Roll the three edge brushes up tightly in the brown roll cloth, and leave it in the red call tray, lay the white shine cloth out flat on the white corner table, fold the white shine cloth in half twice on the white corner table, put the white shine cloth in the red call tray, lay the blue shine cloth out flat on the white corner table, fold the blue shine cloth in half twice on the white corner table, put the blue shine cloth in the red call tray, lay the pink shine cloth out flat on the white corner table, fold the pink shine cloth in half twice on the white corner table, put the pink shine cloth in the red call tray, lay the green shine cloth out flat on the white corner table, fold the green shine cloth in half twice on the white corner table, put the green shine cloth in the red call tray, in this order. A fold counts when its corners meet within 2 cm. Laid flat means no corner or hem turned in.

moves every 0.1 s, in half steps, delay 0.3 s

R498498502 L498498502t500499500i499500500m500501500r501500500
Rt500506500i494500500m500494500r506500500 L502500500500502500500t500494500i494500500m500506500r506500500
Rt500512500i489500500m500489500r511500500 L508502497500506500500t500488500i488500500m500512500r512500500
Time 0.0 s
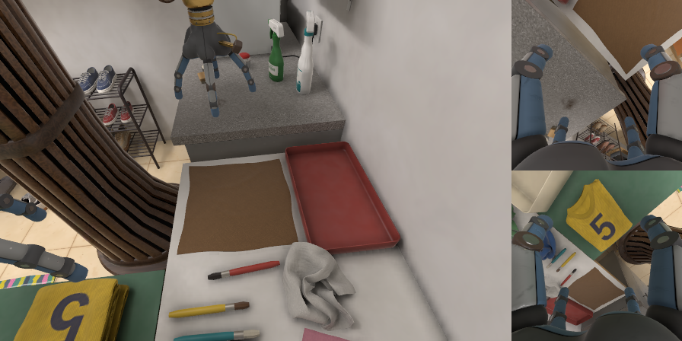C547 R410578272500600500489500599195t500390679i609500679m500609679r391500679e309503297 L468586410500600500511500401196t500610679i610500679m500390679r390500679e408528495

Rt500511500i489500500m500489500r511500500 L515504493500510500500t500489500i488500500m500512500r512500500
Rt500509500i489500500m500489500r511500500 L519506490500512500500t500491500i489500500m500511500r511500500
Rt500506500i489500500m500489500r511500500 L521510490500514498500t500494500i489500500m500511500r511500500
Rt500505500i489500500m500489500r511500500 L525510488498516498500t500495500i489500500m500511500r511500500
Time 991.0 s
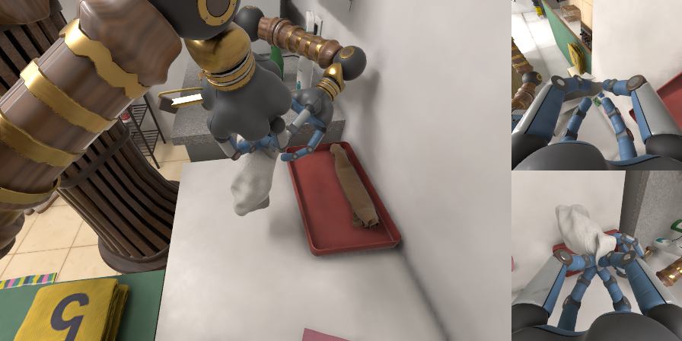C547 R503570334518590540567459562009t500485675i515501674m499514674r490499673e406552264 L512603361433550446498572569036t500528679i528500678m500472678r472500679e492563480

L494514494511494507500
L496512496511496507500
L496508498506498506500
L494506498504498504500
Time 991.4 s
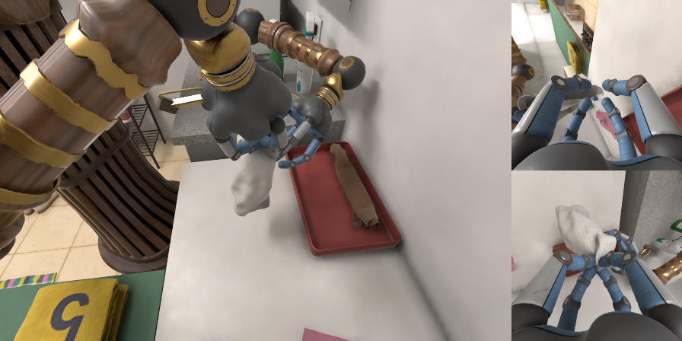C547 R503570334518590540567459562009t500485675i515501674m499514674r490499673e406552264 L510607359431550447489565575036t500528679i528500678m500472678r472500679e492564478

hold
hold
hold
hold
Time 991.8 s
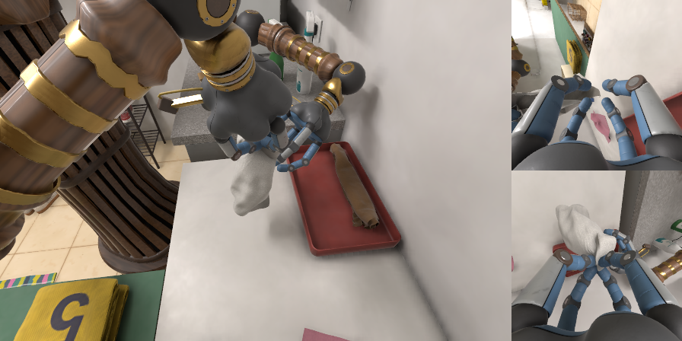C547 R503570334518590540567459562009t500485675i515501674m499514674r490499673e406552264 L510609359431550448486561578036t500528679i528500678m500472678r472500679e492564476

L496500498498498502500t500503500i503500500m500497500r497500500
L492500497496496504500
L488502495496494504500
L485502493494492504500
L485502493493492507500e491538509
L485502493493492507500e489546507
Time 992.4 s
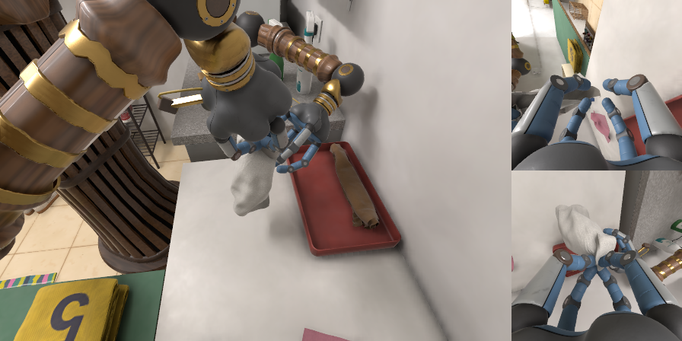C547 R503570334518590540567459562009t500485675i515501674m499514674r490499673e406552264 L509609358431548446483562577041t500530679i530500678m500470678r470500679e492566478

L483504489493490507500
L481504489493488509500
L481504489491488509500
L481504489491490509500
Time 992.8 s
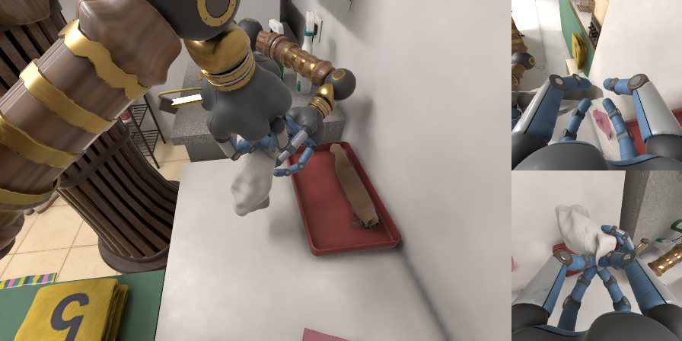C547 R503570334518590540567459562009t500485675i515501674m499514674r490499673e406552264 L506609355432542440476565572042t500531679i531500678m500469678r469500679e489574482

L481504489493490509500
L481504489493490507500
L481504489493490507500
L483502491493490507500
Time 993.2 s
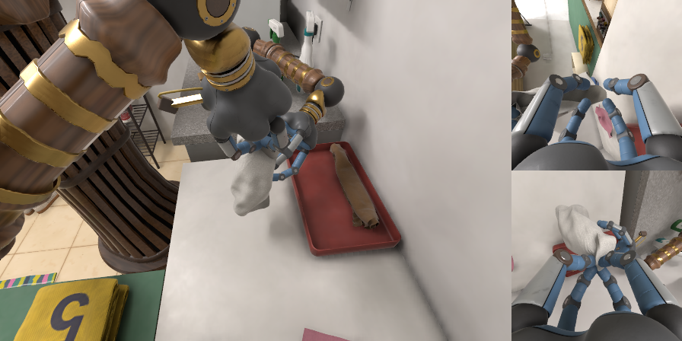C547 R503570334518590540567459562009t500485675i515501674m499514674r490499673e406552264 L502610352435534432466567566042t500531679i531500678m500469678r469500679e487582486

L485502493493492507500
L487502493494492506500
L490502495496494504500e494514500
L492500499496496502500e496508500
